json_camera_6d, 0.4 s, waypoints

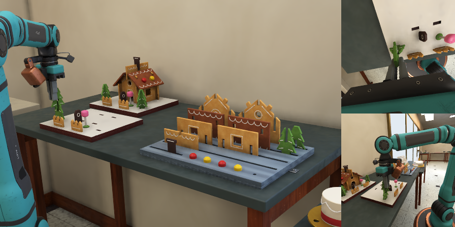R -438 -63 1659, 5 96 27, 76 14 -63, 7. Camera 474, -4 -96 -27
{"arm": {"position": [-0.438, -0.063, 1.659], "rotation": [0.646, -0.234, 0.726, 0.762, 0.140, -0.633], "gripper": 0.007}}

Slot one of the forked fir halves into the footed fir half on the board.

{"arm": {"position": [-0.438, -0.059, 1.661], "rotation": [0.646, -0.234, 0.726, 0.762, 0.141, -0.632], "gripper": 0.008}}
